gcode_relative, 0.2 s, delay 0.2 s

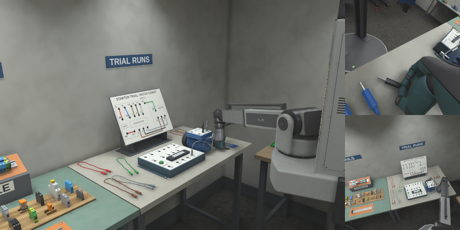R 472 -420 -5, -18 -13 -97, -2 99 -13, 0, tips 17 40 104, 20 53 104, 6 36 87, -9 31 78, -19 32 70. Base. Camera 69 1204 667, 41 -88 -26, -91 -42 -1

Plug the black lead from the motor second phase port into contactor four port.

G91 G1 X0.1 Y-0.8 Z2.9
M100 (thumb) 0.0 1.8 -0.5
M100 (index) 0.8 -1.8 -0.4
M100 (middle) 0.1 -1.3 -1.3
M100 (little) 1.0 0.0 -1.0
